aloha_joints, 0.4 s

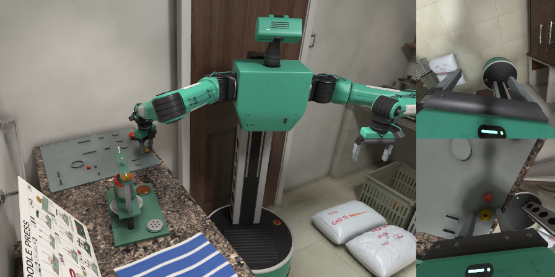R joints 99 26 110 134 101 66 -39, 104 -571 23, -1 0 -100, -85 53 1, 49. L joints 84 68 -72 126 96 -102 58, 448 317 188, 0 0 -100, 0 -100 0, 110. Torso joints 682. Base. Camera 1448 -392 814, -88 7 -47, 7 100 3
[1.473, 1.189, -1.258, 2.198, 1.673, -1.772, 1.015, 1.00, 1.735, 0.458, 1.928, 2.342, 1.768, 1.153, -0.689, 0.44, 0.682, 0.000, 0.000, 0.000]

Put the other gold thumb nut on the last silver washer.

[1.473, 1.189, -1.258, 2.198, 1.673, -1.772, 1.015, 1.00, 1.734, 0.462, 1.926, 2.337, 1.765, 1.153, -0.687, 0.12, 0.682, 0.000, 0.000, 0.000]
